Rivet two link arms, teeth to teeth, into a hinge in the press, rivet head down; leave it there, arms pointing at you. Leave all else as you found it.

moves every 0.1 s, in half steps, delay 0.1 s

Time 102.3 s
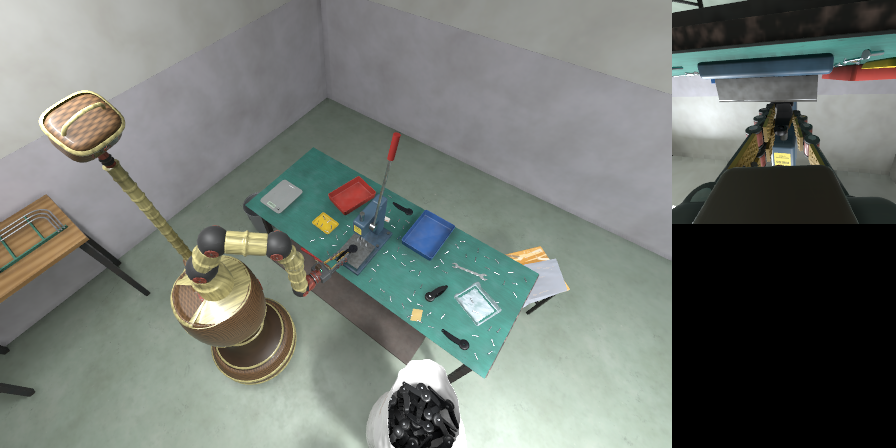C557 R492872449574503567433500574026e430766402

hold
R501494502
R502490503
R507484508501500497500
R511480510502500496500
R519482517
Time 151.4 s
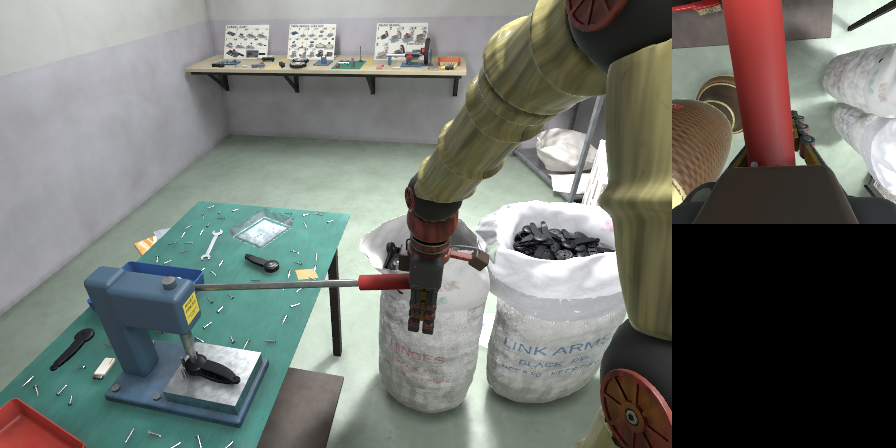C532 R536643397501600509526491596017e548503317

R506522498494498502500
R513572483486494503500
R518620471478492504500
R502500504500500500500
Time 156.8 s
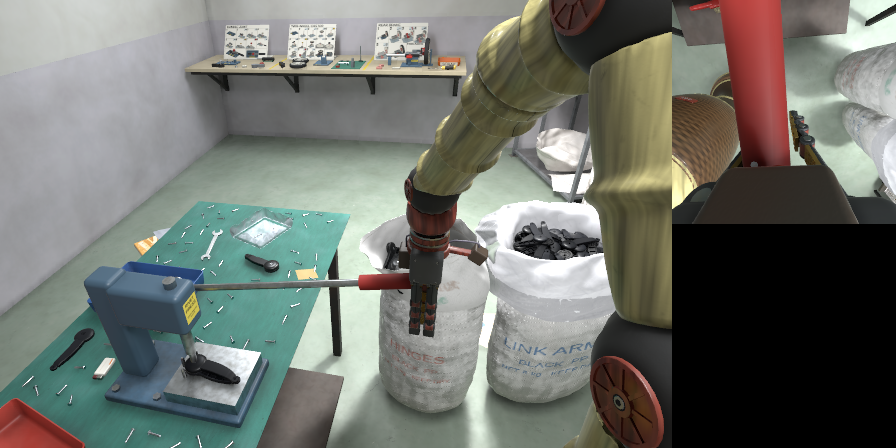C532 R536643396501600500525500597018e548504321

hold
hold
R504510502
R504506500
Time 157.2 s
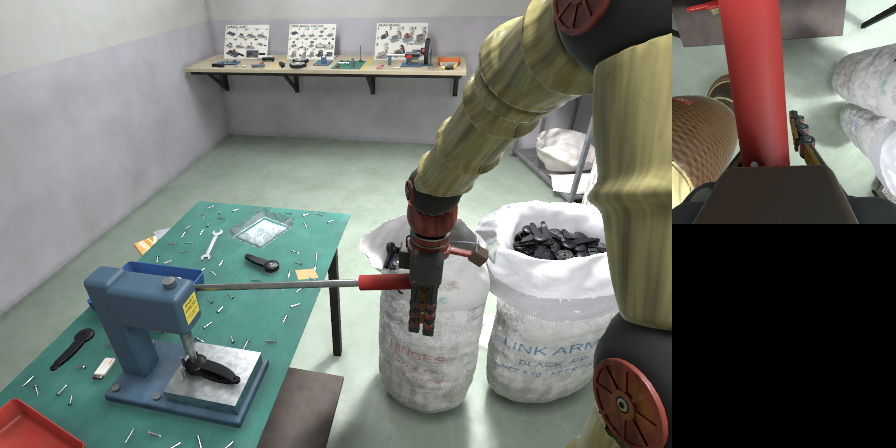C532 R535643397500600502525498597017e548504320

hold
R502504496498498502500
R497500486496496502500
R494498480496494502500
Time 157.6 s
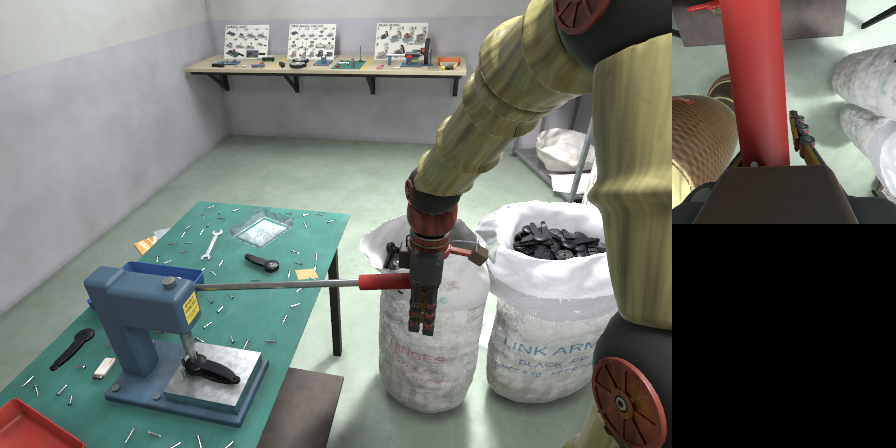C532 R535643396500600501524499597017e548504319

R497498482
hold
hold
hold
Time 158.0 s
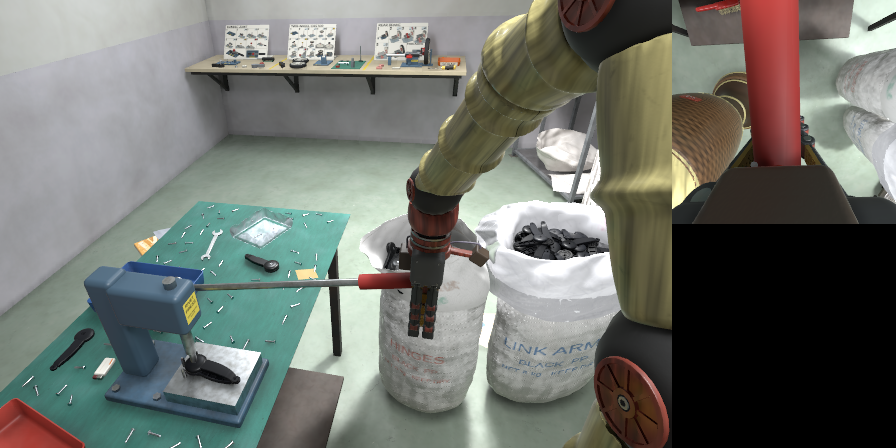C532 R535643394499600499523501597017e548503319

R514566495
R523622492
R500498502500500500500
R502508502
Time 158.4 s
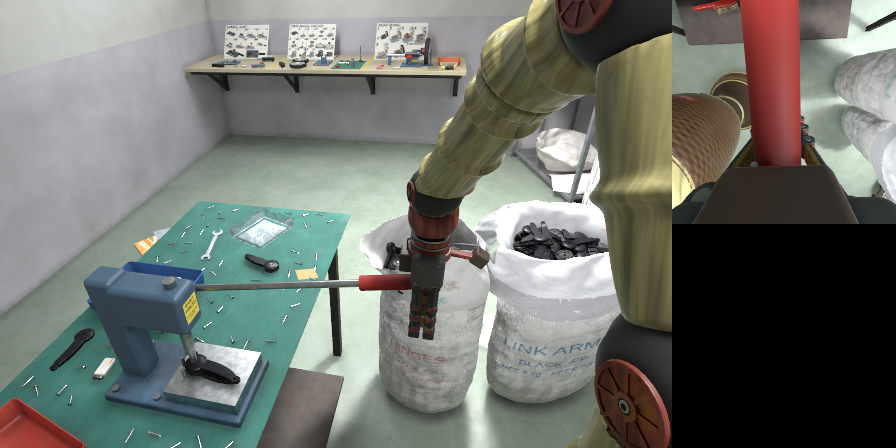C532 R535644394499600500522500597017e548504320

hold
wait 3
R502508498
R502506498
R502504498
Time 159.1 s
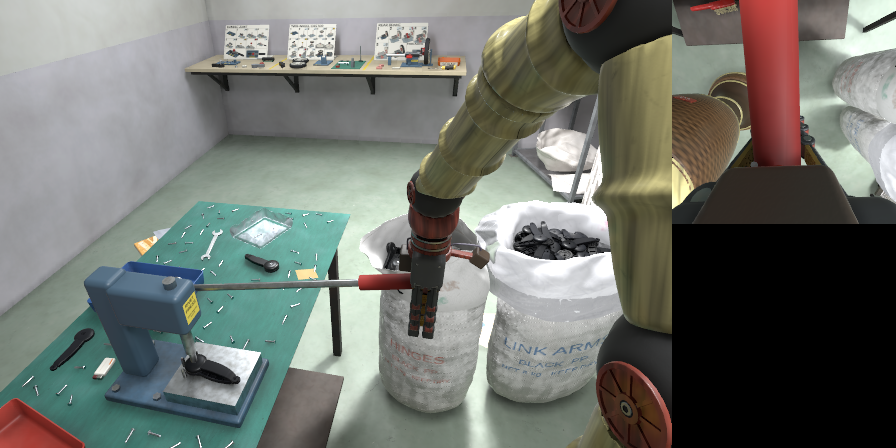C532 R535643395499600502522499597017e548503318

R502502498
R502502498
R500500496498500500500
R499498492496500498500
R499498492
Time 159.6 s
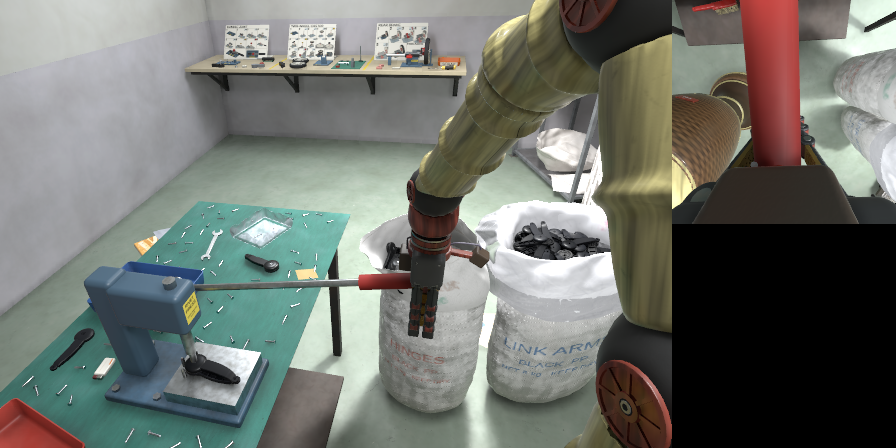C532 R535643395499600500523500597017e548503318

hold
hold
R512566493
R521622490
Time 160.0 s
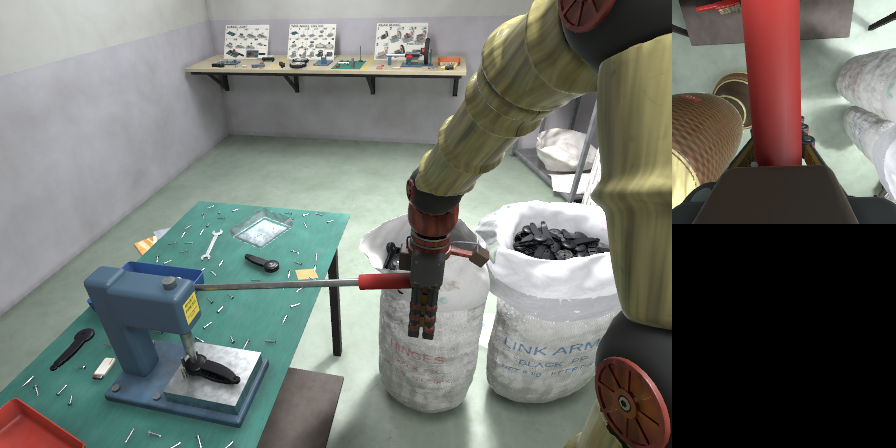C532 R535643394499600499523501597017e548503319

R500498502500500500500
hold
hold
hold
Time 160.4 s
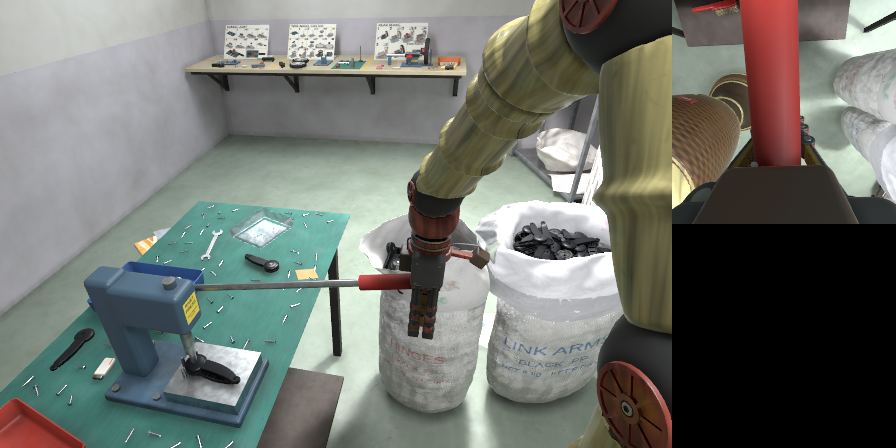C532 R535643395499600501523499597017e548503319

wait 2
R502508498
R502506498
R502504498
R502502498
R502500498
R502498498
R502500496
R502500494498500498500
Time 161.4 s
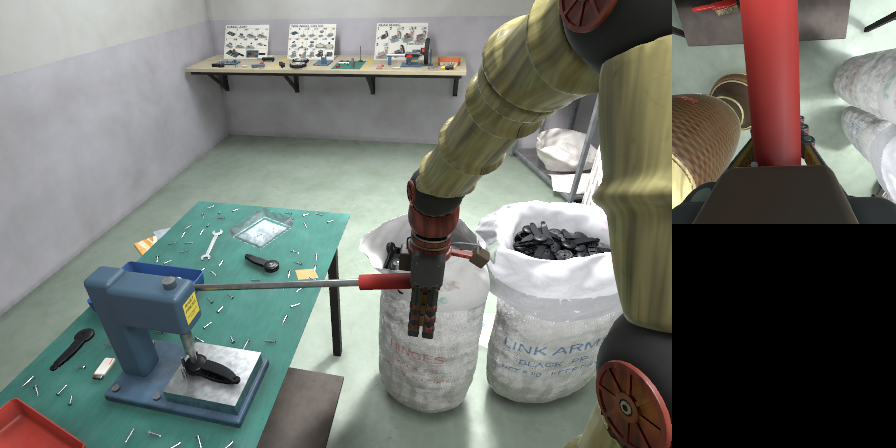C532 R535643395499600501523499597017e548503318

R499498490
R499498492
hold
hold
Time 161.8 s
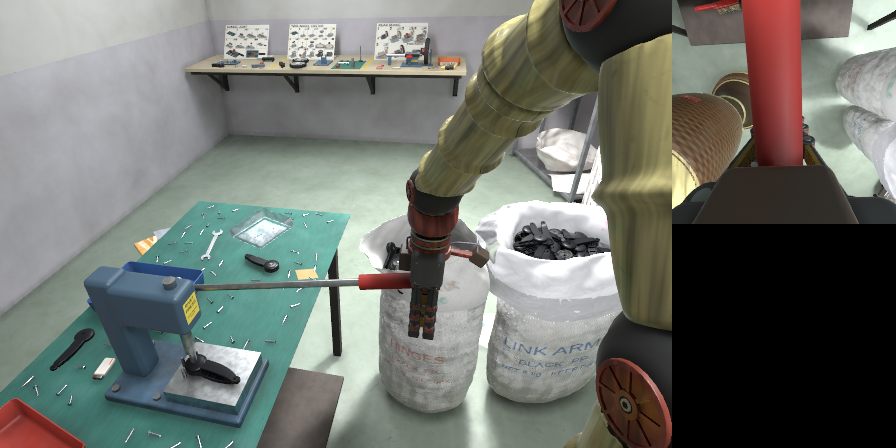C532 R535643394499600499523501597017e548503318

R513566493
R523622490502498498500
R500498502500500500500
hold
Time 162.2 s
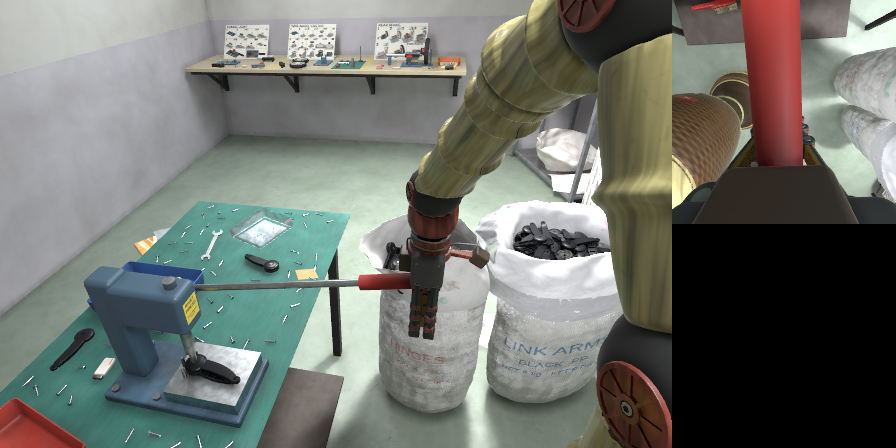C532 R535643394500600500523500597017e548503319

hold
hold
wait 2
R504508498
R504506498
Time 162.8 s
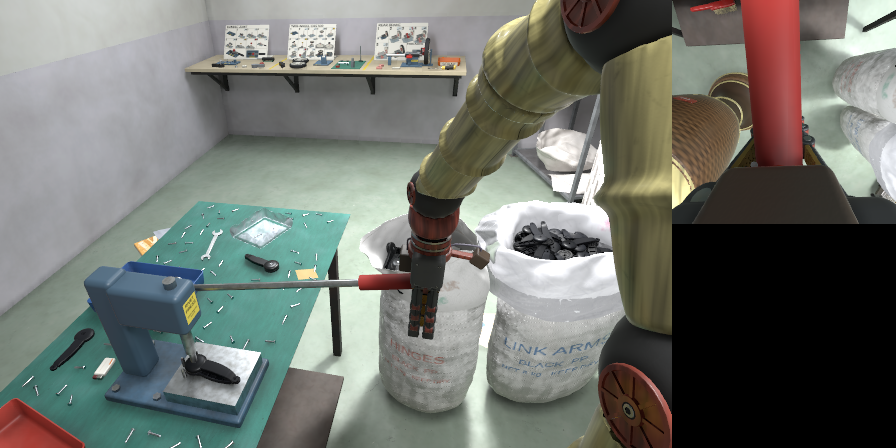C532 R535643395499600502523499597017e548503318

R502504498
R502502498
R502500498
R502502498
R502512494498500500500
R501520492496500498500
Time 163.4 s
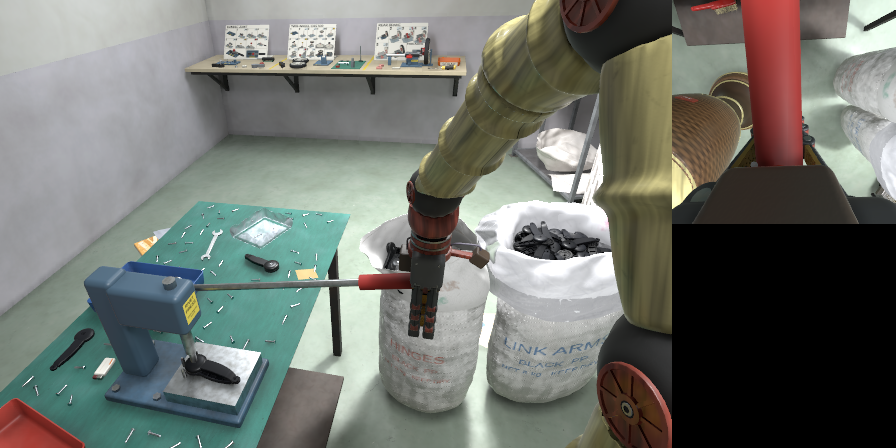C532 R535643394499600501523499597017e548503318

R501520492
R502520494
hold
hold
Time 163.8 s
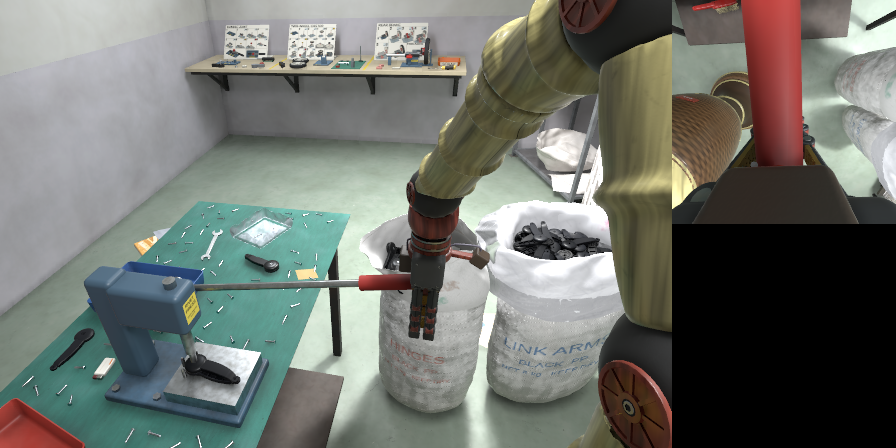C532 R535643394499600500523500597017e548503319

R511574491
R521620488
R502502502500500500500
hold
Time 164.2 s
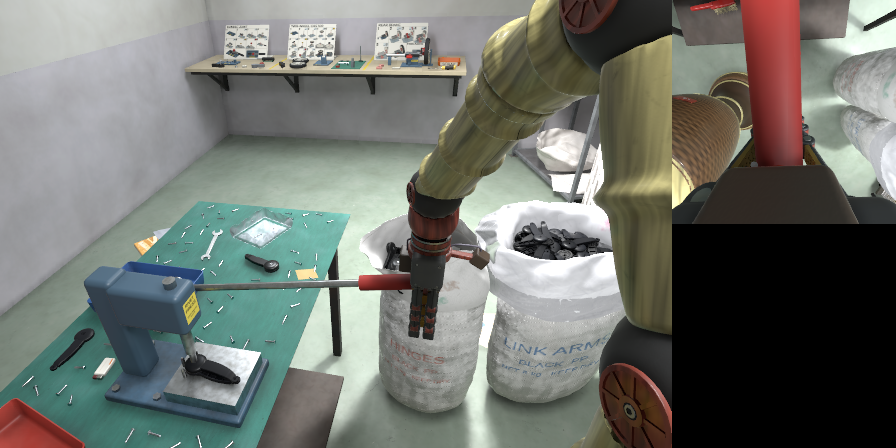C532 R535644394499600501523499597017e548504320

hold
hold
hold
hold
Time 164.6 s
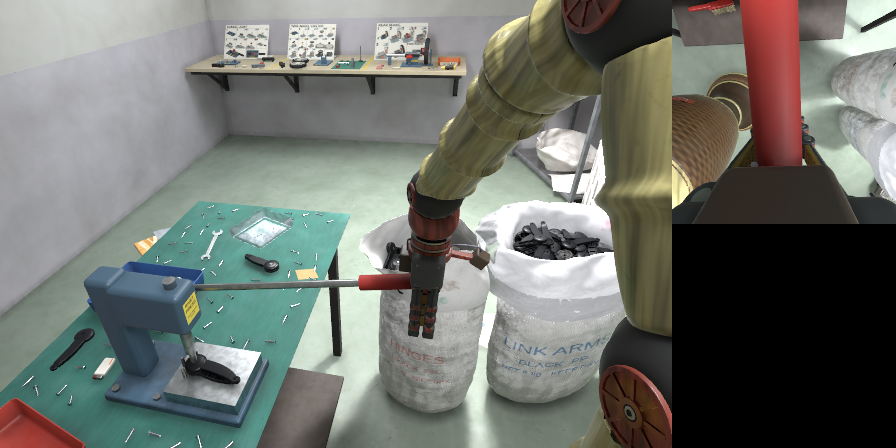C532 R535643395499600503523497597017e548503318

R502518500e497512516
R502532500e497526516
R502550498e497542518
R504566496e496550524
R504576496e496552528
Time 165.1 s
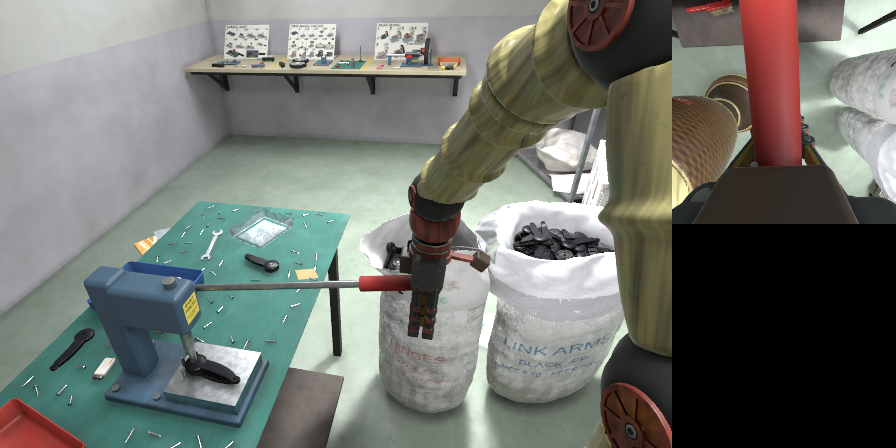C532 R535644395498600505523496597017e549506316

R500502506500500500500e502504494
hold
hold
R502514498
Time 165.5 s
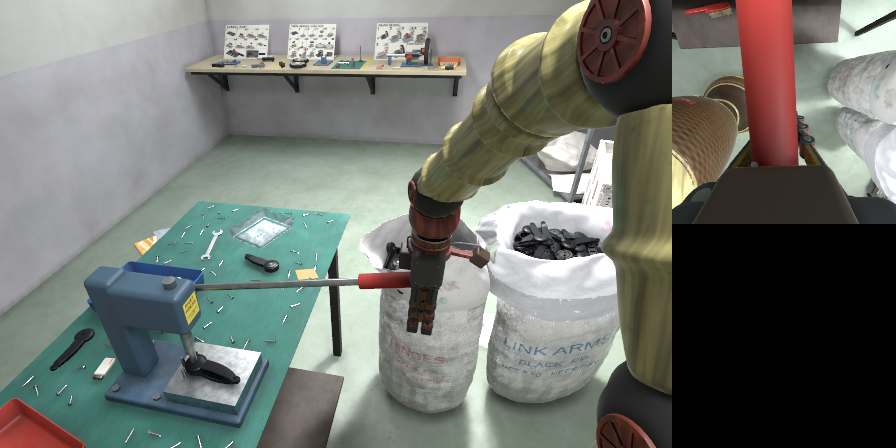C532 R535643397498600506523495597017e549508313

hold
hold
R501512490492500499500
R502512480486500495500
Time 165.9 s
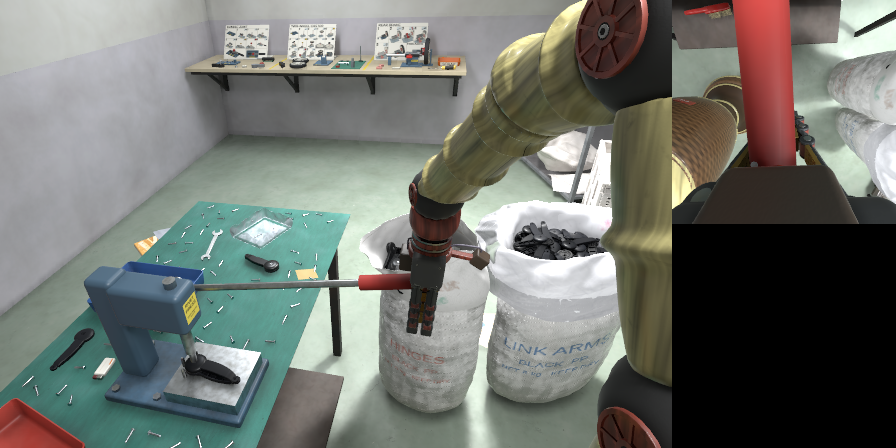C532 R535643397498600506523495597017e549508313

R502512480488498495500
hold
hold
hold
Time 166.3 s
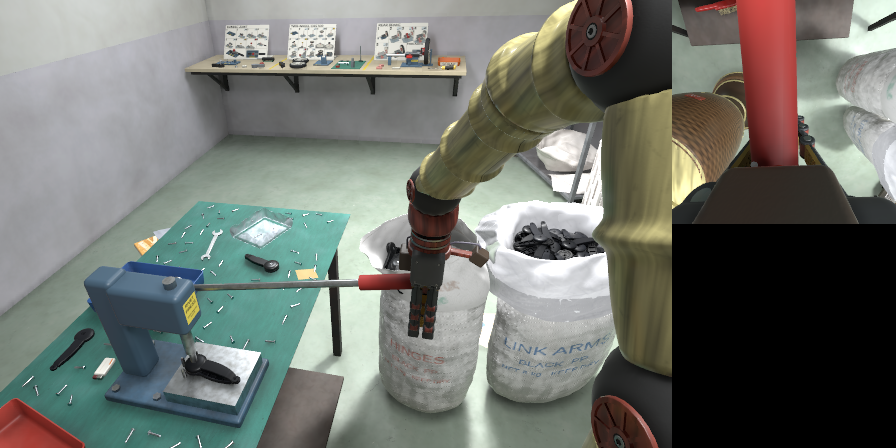C532 R535643394499600499523502597017e549509315

R511572491
R521626488
R500500502500500500500
hold
